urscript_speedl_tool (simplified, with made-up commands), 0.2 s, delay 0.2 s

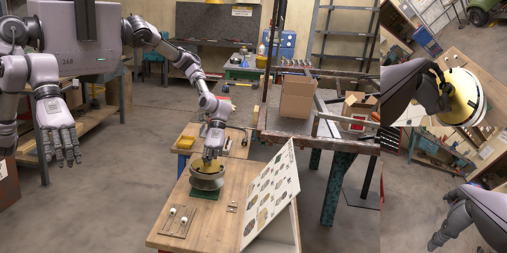R -298 378 771, 0 100 0, 58 0 -82, 96, tips 15 -12 123, 26 105 124, 5 106 125, -16 106 122, -40 102 103. L 104 629 1245, 0 100 1, 27 -1 96, 14, tips 15 -26 108, 23 -67 109, 5 -43 73, -11 -40 65, -27 -38 58. Base. Camera 778, 1 36 93, 100 -4 0

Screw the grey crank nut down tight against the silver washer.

right: speedl(in_tool([0.000, 0.000, 0.000, 0.00, 0.00, 0.00]), a=5)
right: rq_move(0)
right: set_thumb([0.000, 0.000, 0.000])
right: set_index([0.000, 0.000, 0.000])
right: set_middle([0.000, 0.000, 0.000])
right: set_ring([0.000, 0.000, 0.000])
right: set_little([0.000, 0.000, 0.000])
left: speedl(in_tool([-0.001, 0.002, 0.000, 0.00, 0.00, -1.66]), a=5)
left: rq_move(219)
left: set_thumb([0.000, 0.000, 0.000])
left: set_index([0.000, 0.000, 0.000])
left: set_middle([0.000, 0.000, 0.000])
left: set_ring([0.000, 0.000, 0.000])
left: set_little([0.000, 0.000, 0.000])
set_base([0.000, 0.000, 0.00])
